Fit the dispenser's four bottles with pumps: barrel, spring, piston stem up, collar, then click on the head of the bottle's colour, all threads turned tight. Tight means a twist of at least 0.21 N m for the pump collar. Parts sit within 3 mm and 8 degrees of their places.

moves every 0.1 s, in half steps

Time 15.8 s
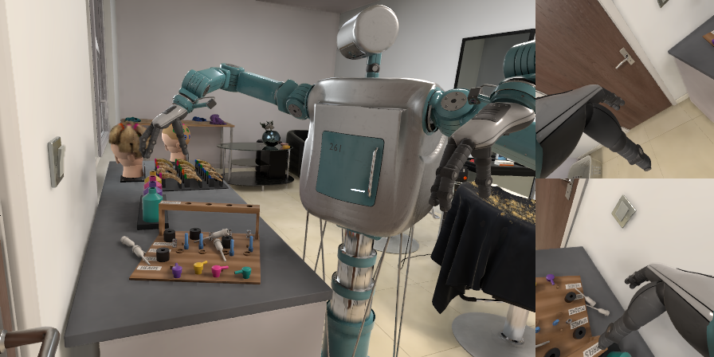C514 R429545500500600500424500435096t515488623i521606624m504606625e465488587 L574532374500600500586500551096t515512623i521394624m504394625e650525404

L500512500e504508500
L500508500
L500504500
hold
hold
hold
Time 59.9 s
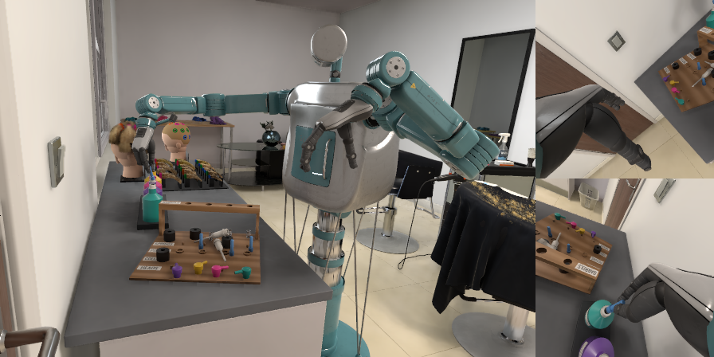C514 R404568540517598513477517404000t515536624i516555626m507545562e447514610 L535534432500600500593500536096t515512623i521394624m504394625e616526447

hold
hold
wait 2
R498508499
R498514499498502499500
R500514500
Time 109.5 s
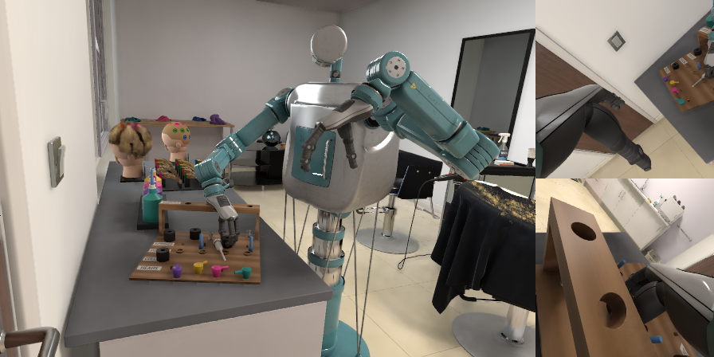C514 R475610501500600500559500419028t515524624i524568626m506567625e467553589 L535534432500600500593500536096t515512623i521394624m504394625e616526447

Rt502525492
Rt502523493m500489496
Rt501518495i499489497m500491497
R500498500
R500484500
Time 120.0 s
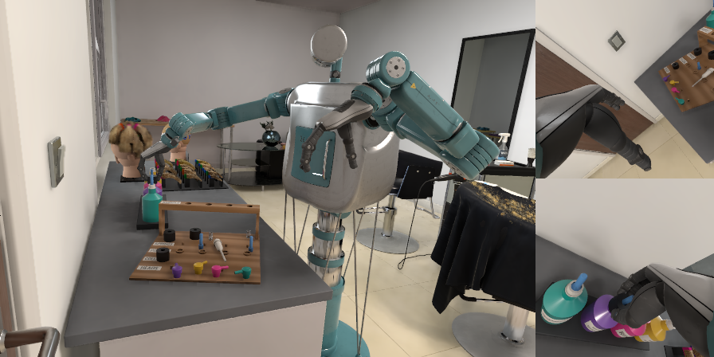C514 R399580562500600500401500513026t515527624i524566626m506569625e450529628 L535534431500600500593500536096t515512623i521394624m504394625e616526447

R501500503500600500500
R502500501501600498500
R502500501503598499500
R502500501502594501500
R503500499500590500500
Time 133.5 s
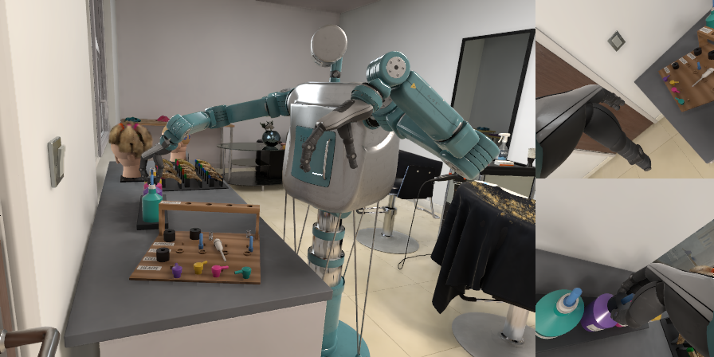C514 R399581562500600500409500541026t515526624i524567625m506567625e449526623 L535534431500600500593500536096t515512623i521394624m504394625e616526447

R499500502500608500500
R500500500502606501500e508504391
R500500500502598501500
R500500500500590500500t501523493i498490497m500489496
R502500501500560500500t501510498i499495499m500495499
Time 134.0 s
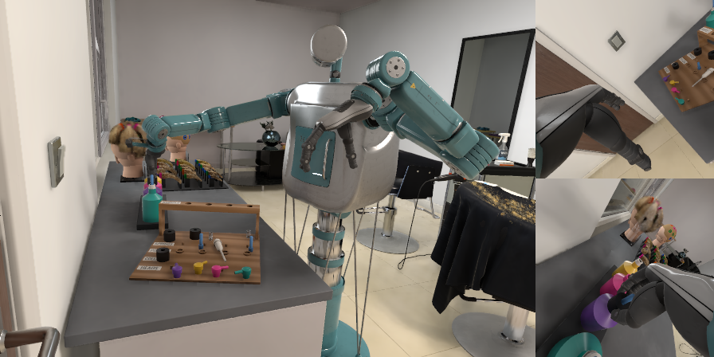C514 R399581562500600500475500597027t515526624i524567625m506567625e451528595 L534534432500600500593500536096t515512623i521394624m504394625e616526447

Rt500499500i500501500m500499500
R501500503500498500500t500499500m500501500
R499500502500488500500t500498500i500501500m500501500
R499500502500462500500t499498500i500502500m500502500
R500500500500428500500t499497500i500504500m500504500e481506583
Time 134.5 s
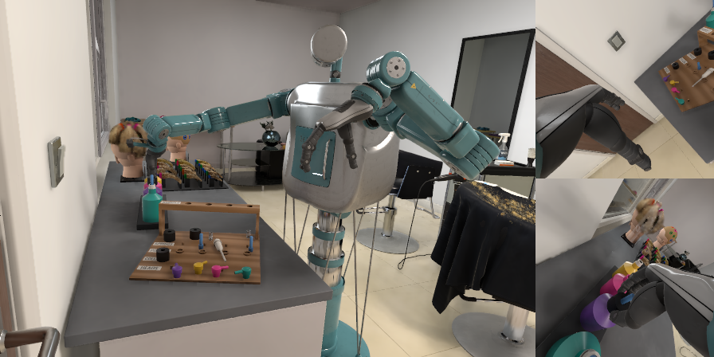C514 R399581562500600500460500592033t515522624i524570626m506569626e451528596 L535534431500600500593500536096t515512623i521394624m504394625e616526447

R499502502500406500500t499494500i500507500m500509499
R499502502501400498500t500495500m500508499
R500500500501398498500t500497500m500504500
R501500498498398499500i499501500e499480599
R502500501498398499500m500499500
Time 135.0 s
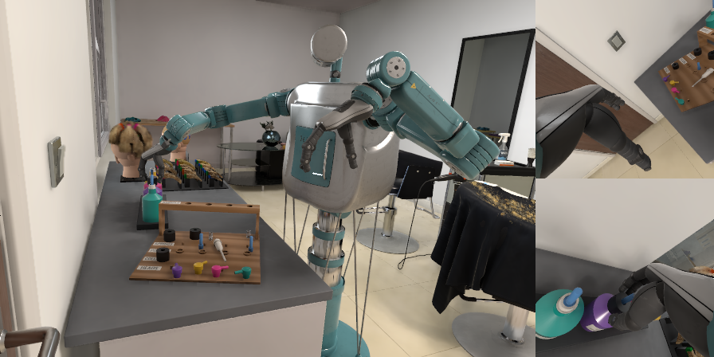C514 R399581562500600501405500532045t515517624i524577626m506577626e449526622 L535534431500600500593500536096t515512623i521394624m504394625e616526447

R500500500498398499500
R500500500498398499500
R498498499498400499500
R498498499498406499500e508478540
R497500501498416499500
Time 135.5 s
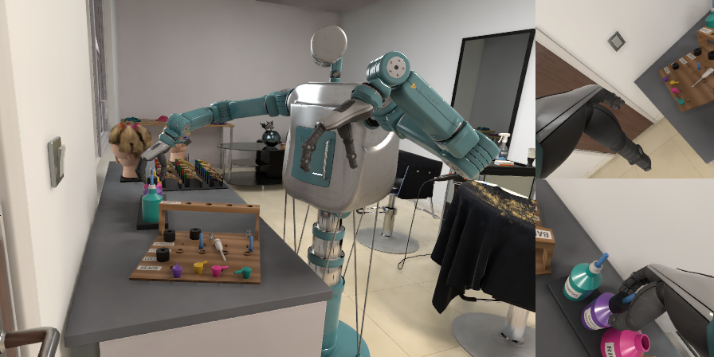C514 R399581562500600501422501437045t515517624i523577626m506577625e452522640 L535534432500600500593500536096t515512623i521394624m504394625e616526447

R497498501498422499500
R497498501498424499500
R496498498500426500500
R498500499500430500500t500504500i500495500m500496500
R501500498499446502500t500505500i500494500m500495500
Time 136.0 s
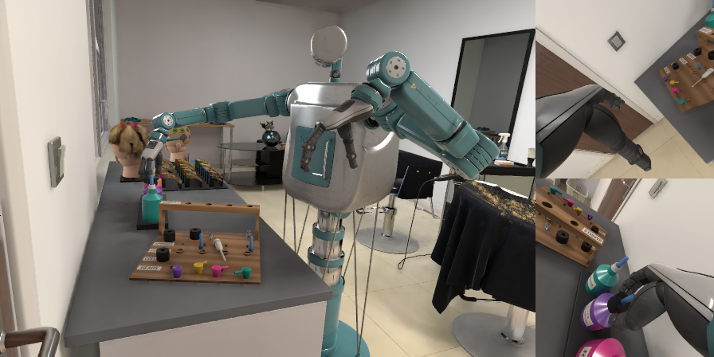C514 R399581562500600500477500403041t515519624i523574626m506574625e451522637 L535534432500600500593500536096t515512623i521394624m504394625e616526447

R501500498497466501500t500505500i500494500m500495500
R500500500500484500500t500505500i500494500m500495500
Rt500504500i500494500m500495500
Rt500504500i500494500m500495500
Rt500502499i500498499m500499499
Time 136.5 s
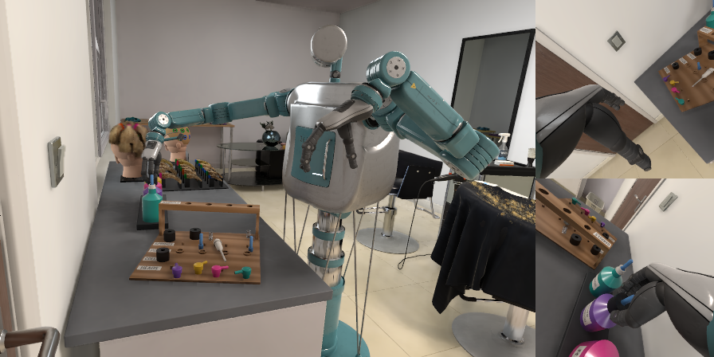C514 R399581562500600500488500401030t515523625i524567626m506568626e451524634 L535534431500600500593500536096t515512623i521394624m504394625e616526447

R501500503500510500500t501512497i499494498m500495498
R499500502502538501500t502522493i499489496m500491496e505484525
R499500502502562501500t503525492i498486496m500488496
R502500501500572500500
R502500501498576499500i498486496m499488496
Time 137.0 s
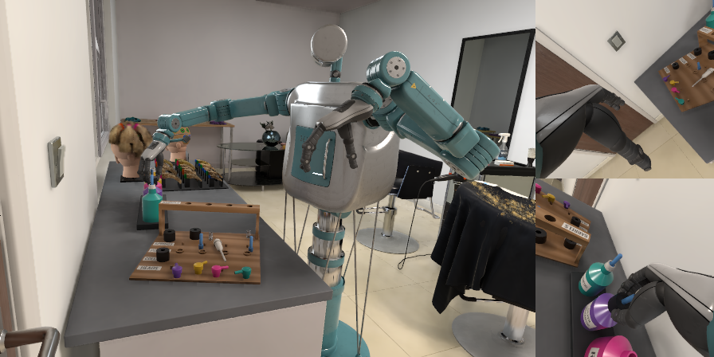C514 R399581562500600501452501413027t515526624i524567625m507568625e452520640 L535534431500600500593500536096t515512623i521394624m504394625e616526447

R502500501498576499500
R502500501500580500500
R500500500500590500500
R500500500500598500500
R500500500502604501500
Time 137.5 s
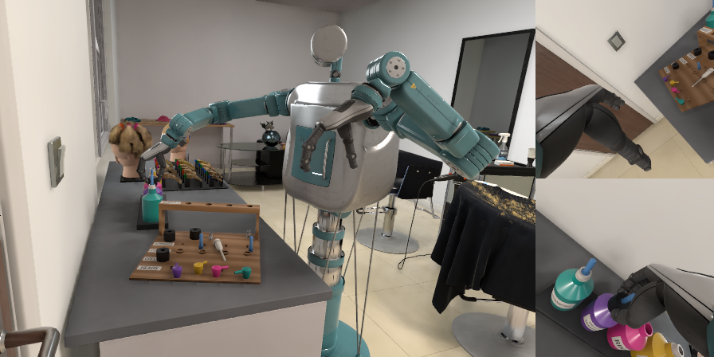C514 R399581562500600500402500482026t515526624i525567625m506568625e451522636 L535534432500600500593500536096t515512623i521394624m504394625e616526447

R500500500502608501500
R500500500500610500500
R499500502500610500500e494514397
R499500502502610501500
R500500500502606501500
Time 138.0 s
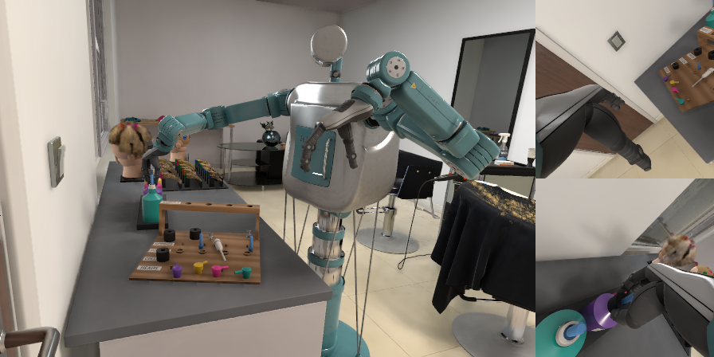C514 R399582562500600500425500567026t515526624i525566625m506567625e449527611 L535534432500600500593500536096t515512623i521394624m504394625e616526447

R500500500500598500500
R500500500500590500500t502522493i498488496m500490496
R502500501502560501500t501510498i499494499m500496499
R502498501502520501500t500499500i500501500m499500500
R501498503500496500500m500501500
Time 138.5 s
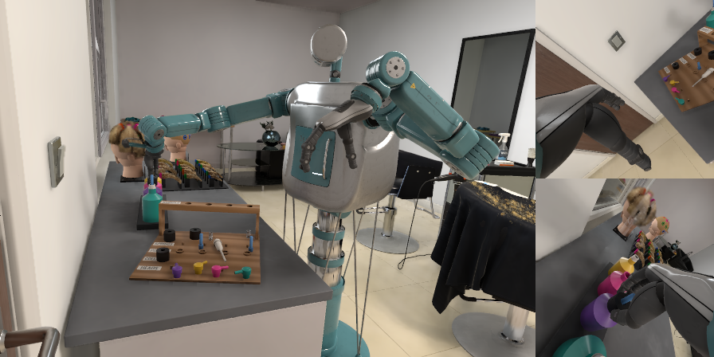C514 R399581562500600500479500598029t516524624i525568626m506568625e452527591 L534534431500600500593500536096t515512623i521394624m504394625e616526447

R501500503500488500500t500498500i500501500m500501500
R499500502500462500500t500498500i500502500m500502500e486500547
R498500499500428500500t499497500i500504500m500504500
R499500502500408500500t499494500i499508500m500508500
R501502503500402500500i499506500m501506500
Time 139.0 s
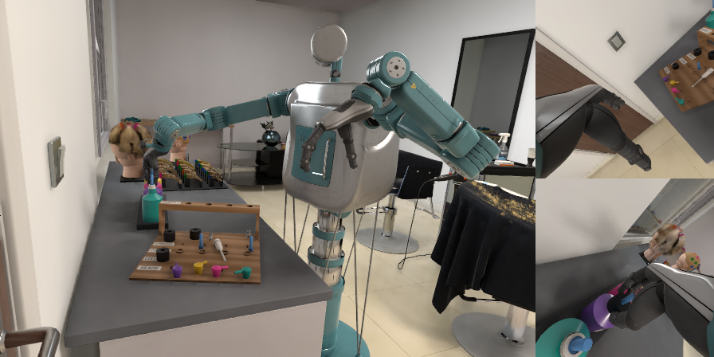C514 R399581562500600500431499572041t515519624i524575626m506575625e449527606 L535533432500600500593500536096t515512623i521394624m504394625e616526447

R500502500500400500500e493488603
R501500498498398499500t500499500
R500498500499398497500
R500498500499400497500
R500500500498400499500e512478575
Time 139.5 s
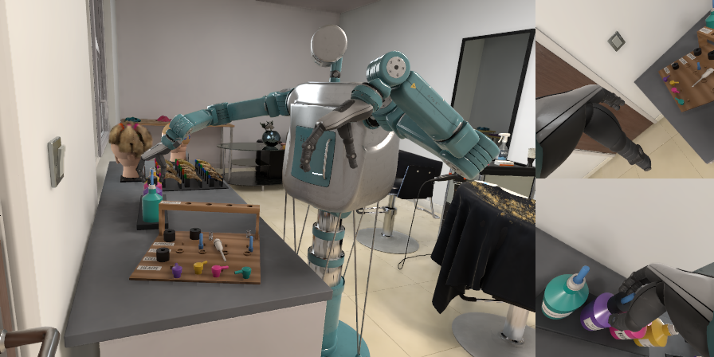C514 R399581562500600501400500496044t515517624i524576626m507576625e450524631 L535533432500600500593500536096t515512623i521394624m504394625e616526447

R500500500498400499500
R500498500498406499500
R497498501498416499500e504482522
R496498500498424499500
R496498500498426499500
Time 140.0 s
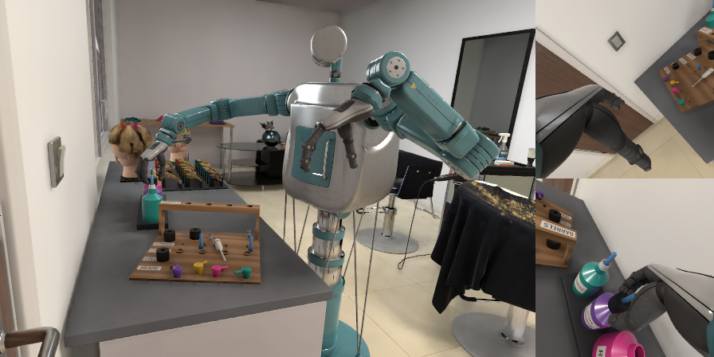C514 R399582563500600501441501419044t515517624i524576626m507576625e452519641 L535534432500600500593500536096t515512623i521394624m504394625e616526447

R498500499500426500500
R498500499499422502500
R500500500500416500500
R501500498500414500500t500503500i500496500m500497500
R502500496498432499500t500505500i500494500m500495500
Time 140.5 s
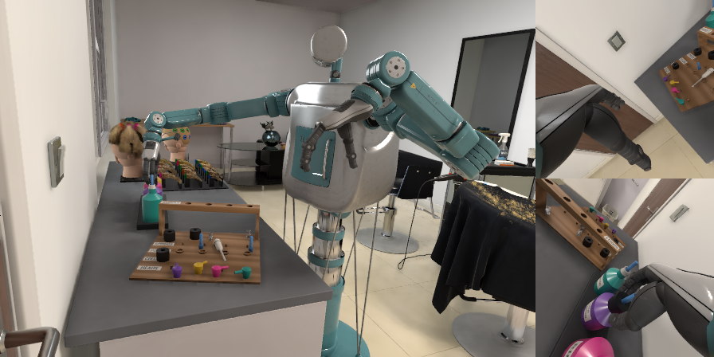C514 R399582562500600500510500400041t515519624i524574626m507575625e449523630 L535534432500600500593500536096t515512623i521394624m504394625e616526447

R501498498498458499500i500494500m500495500
R500498500499480502500t500504500i500494500m500495500
Rt500504500i500494500m500495500
R500502500502500501500i500494500m500495500
Rt500501500i500499500m500498500
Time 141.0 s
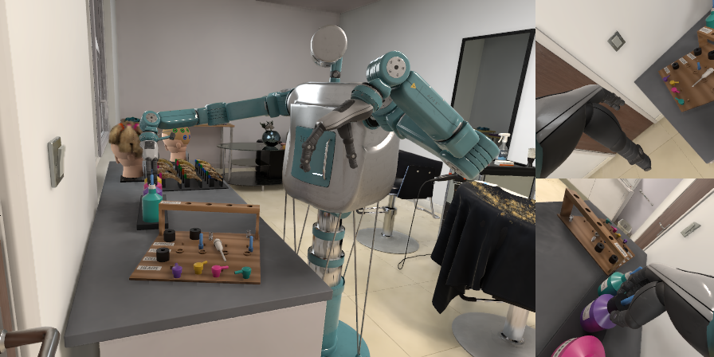C514 R399581562500600499523500403030t515523624i524567626m507568626e448524623 L535533432500600500593500536096t515512623i521394624m504394625e616526447

R499502502502508501500t500509498i499495498m500496498
R498504504502542501500t501519495i498490497m499492497
R498504504502576501500t502526492i498486496m499489496e512484579
R498502504500586500500
R499504502498580499500i498485496m500488496
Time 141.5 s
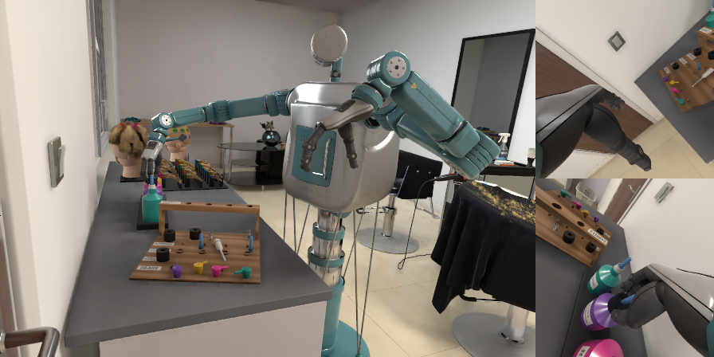C514 R399582562500600501472501404026t515526624i524566626m506567625e451521636 L535534432500600500593500536096t515512623i521394624m504394625e616526447

R499504502498576499500
R501504503500574500500
R502506501500572500500e507512513
R502506501500572500500e505534498
R501506503500586500500
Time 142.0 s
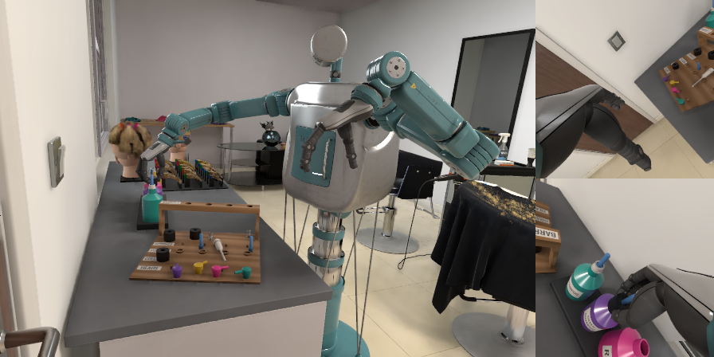C514 R399582562500600500418500443026t514526624i525566626m506567625e452522640 L535534432500600500593500536096t515512623i521394624m504394625e616526447

R501508503500600500500
R499508502502608501500
R501508503502608501500t504524492
R501508503502588501500
R501508503503562499500
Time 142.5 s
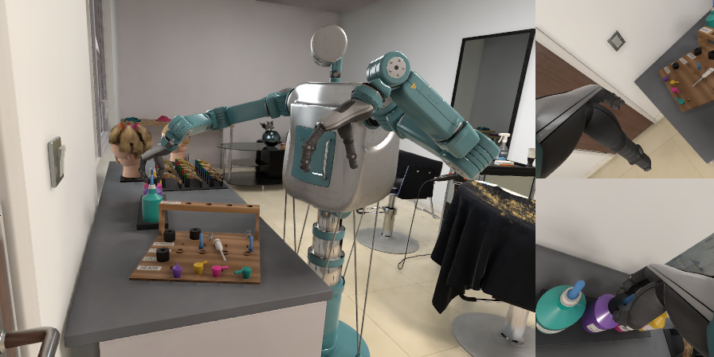C514 R399582562499600499403499526026t510526623i525565626m507568625e450528626 L535534431500600500593500536096t515512623i521394624m504394625e616526447

R503508504501546498500t508524492
R502508505501542498500t511524492m499487495e497502460
R502508505503530499500
Rt514525493
hold
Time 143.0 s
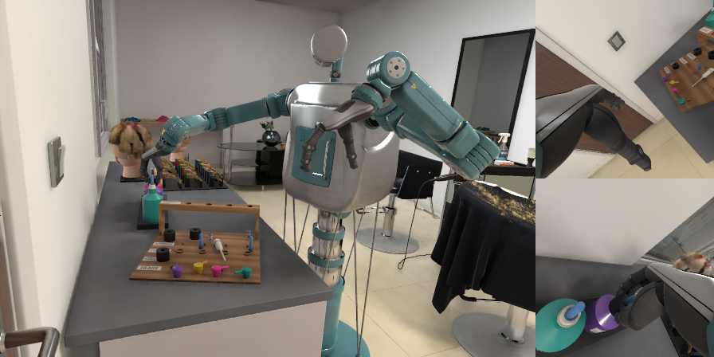C514 R399582562499600500412499547025t508526623i525563625m507568625e449529618 L535534431500600500593500536096t515512623i521394624m504394625e616526447

Rt516525493
R503508504t517526492
Rt514522494i497490496m499488496
Rt506509499i499496499m499495499
R501506503t499500500i500501500m500501500
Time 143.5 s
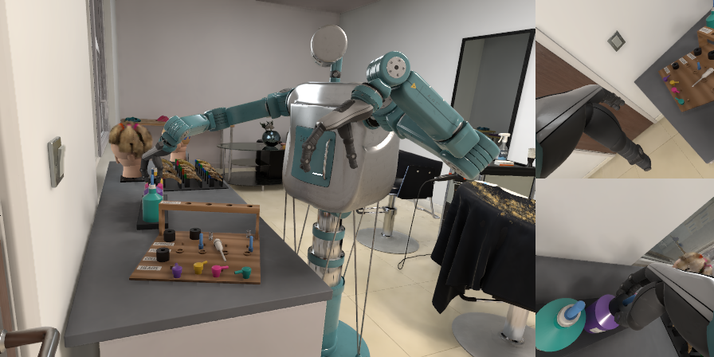C514 R399582562499600500412499547027t507525623i525564625m507568625e449529618 L535534432500600500593500536096t515512623i521394624m504394625e616526447

R501500503t500499500
R501494503t501498500i500502500m500502500
R501480503t501498500i500502500m500502500
R501466503t502496500i500505500m500504500
R502456501t504493501i500512500m500507500
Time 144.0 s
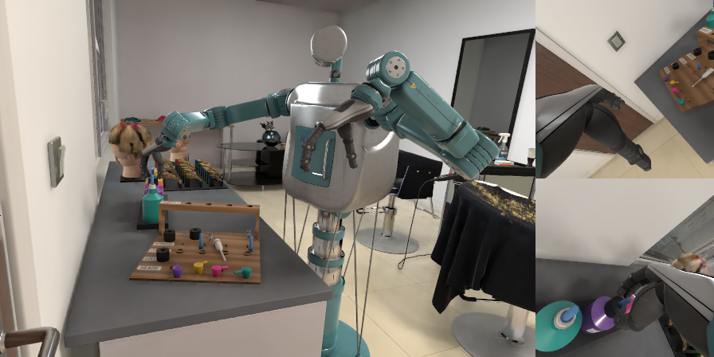C514 R399577562499600500412499548035t508521623i526569625m507573625e449528618 L535533432500600500593500536096t515512623i521394624m504394625e616526447

R500456500t506495501i499510500m499504500
R498470499t505497501i498505500m499502500
R501488498t504500500
hold
hold
hold
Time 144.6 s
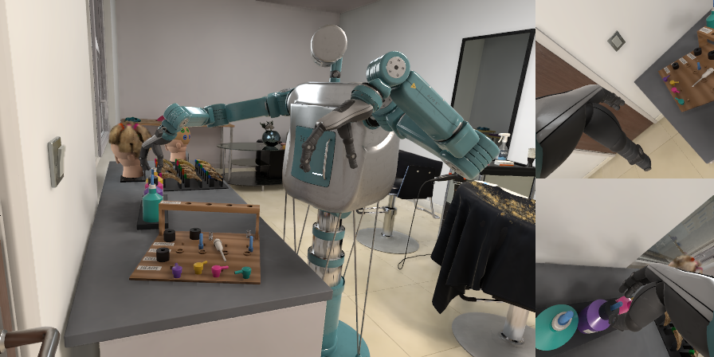C514 R399572562500600500412499548044t515517624i524576626m506576625e448525618 L535534432500600500593500536096t515512623i521394624m504394625e616526447

hold
R500492500
R500486500
R500488500
hold
hold
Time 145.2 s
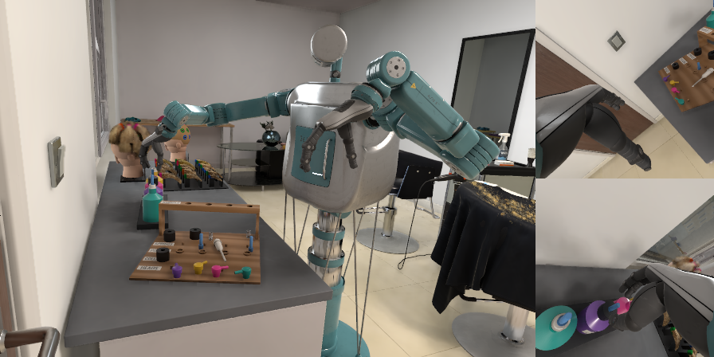C514 R399569562500600500412499548044t515517624i524576626m506576625e448525618 L535534432500600500593500536096t515512623i521394624m504394625e616526447

hold
Rt501499500i500502500
Rt500493501i498509501m499490495
Rt500483501i495519501m499477480
Rt500476500i493524499m499470462
Rt501478498i494519497m500480458
Ri498510497m501492471
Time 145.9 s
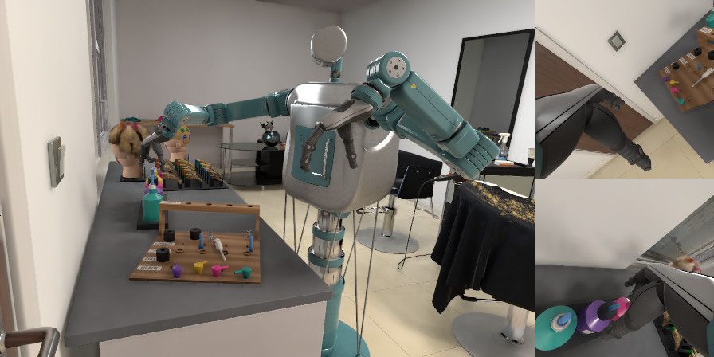C514 R399569562500600500412499548065t515494625i517602625m505545588e448525618 L535534432500600500593500536096t515512623i521394624m504394625e616526447

Ri498504498m501498488
Ri499502499m501499496
hold
hold
R509496491500498500500t500510501i500494501
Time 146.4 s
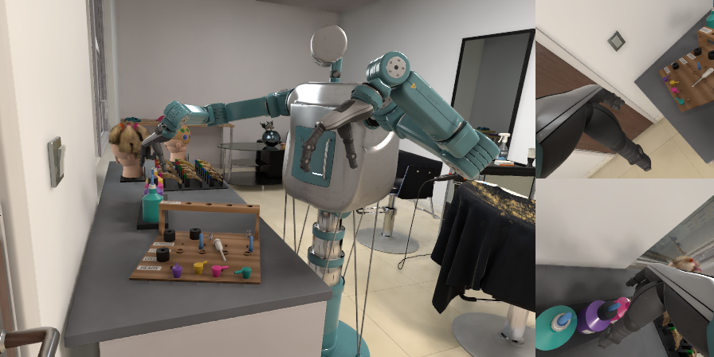C514 R399570562500600500412499548070t516488623i516603625m506543575e448525618 L535534432500600500593500536096t515512623i521394624m504394625e616526447

R522490480500494500500t500515501i500488501
R541482465500488500500t499514501
R558476452500482500500t499512500i499494499e498490483
R568474441500480500500t500512500i500493499
R573472435498478499500t500512500i500491500
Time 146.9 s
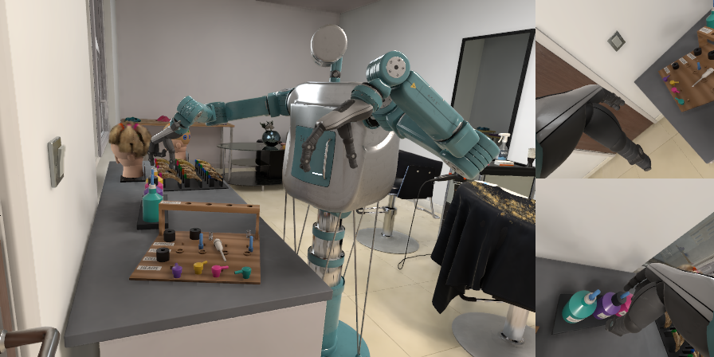C514 R411565552499600500407499537043t515508625i515588626m507543575e448523614 L535533432500600500593500536096t515512623i521394624m504394625e616526447

R577478432498476499500t500511500i500490500
R577484432499476502500t500510500i500489500e500488457
R577494432499476502500t500509500i500489500e500470454
R580504432500476500500t500498500i500498500e501470451
R579516433498476499500t501506499i501492499m500500498e508492447
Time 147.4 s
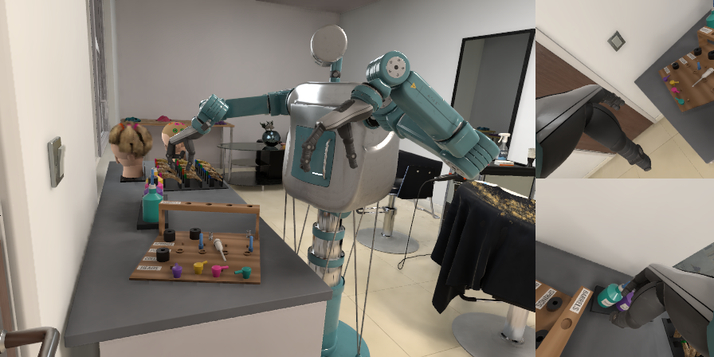C514 R434562531498600499401498514023t515520625i515574626m507543575e448519602 L535534432500600500593500536096t515512623i521394624m504394625e616526447

R576526434498474499500t500501500i500496500m499500500e514512449
R573538437498474499500t500504500i500495500e518522449
R571546440500476500500t500503499i500496499e520526450
R567556443500476500500t501515497i501485496m500500498e524530451
R564558444497478501500t500502500i500497500m500501500e526530455
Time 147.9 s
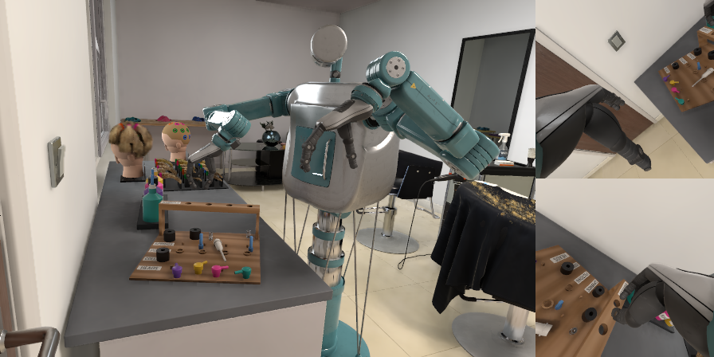C514 R451572516498600498400498493010t516528623i516564624m506543574e453525588 L535534432500600500593500536096t515512623i521394624m504394625e616526447

R564560444497478501500t500507499i500493499m501500498
R563562445498478499500t499494502i499508502m500500501
R556570451498476499500i499506501m500500501
R546578461497478501500
R528582477497482501500
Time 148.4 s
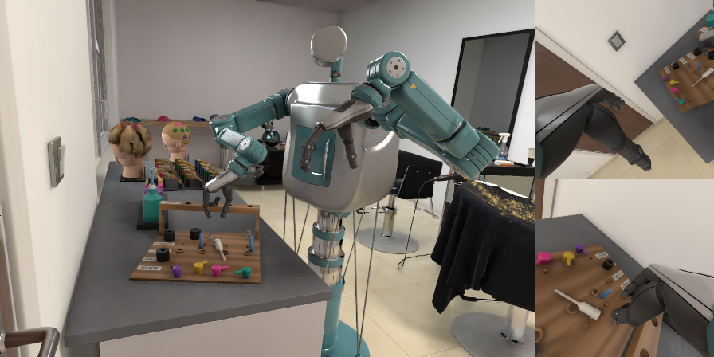C514 R467593502498600497404497471014t515527625i515567625m506543574e461534578 L535534432500600500593500536096t515512623i521394624m504394625e616526447

R512582490498484499500t500499500
R503564499500490500500
R499540502500496500500
R500518500
hold
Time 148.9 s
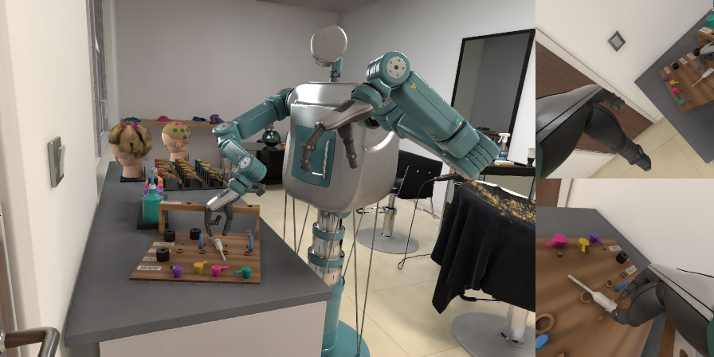C514 R468605501499600497406498465014t515526625i515567625m506543574e465541578 L535534432500600500593500536096t515512623i521394624m504394625e616526447

hold
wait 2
R498510499
R498520499500498500500
R498526499
R498526499t500504500i500497500
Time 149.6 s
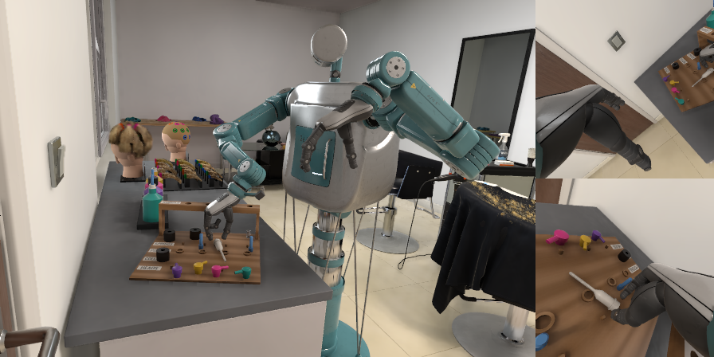C514 R467608501499600497407498464014t515526625i515567625m506543574e466543578 L535534432500600500593500536096t515512623i521394624m504394625e616526447

R498522499t500507500i500495500
R500518500i500495500
R500512500t500506500i500494500
Rt501504499i500497499
Rt502509497i501492497m500500498
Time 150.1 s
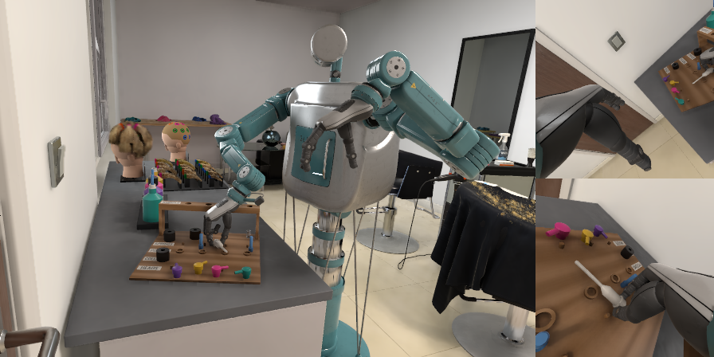C514 R467612501499600496407497464007t514531625i515563626m506543574e467545578 L535533432500600500593500536096t515512623i521394624m504394625e616526447

Rt503514495i502487495m500500497
Rt503515495i503486495m500500497
Ri502487496m500500497
Rm500500497
Rm500500497
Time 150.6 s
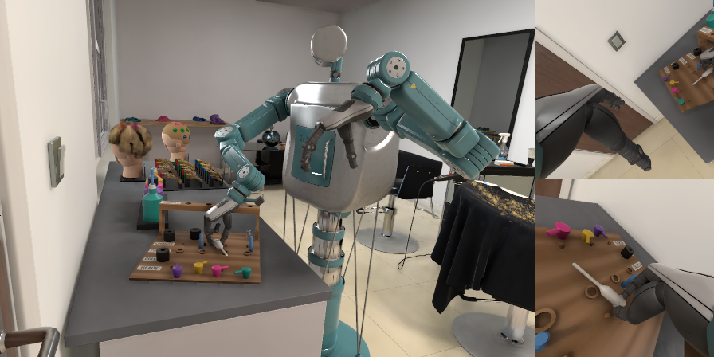C514 R467612501499600496407498464006t515532624i515562625m506544570e467545578 L535533432500600500593500536096t515512623i521394624m504394625e616526447

hold
Rm500500497
R500498500
R501486498m500500497
R499468497502498501500
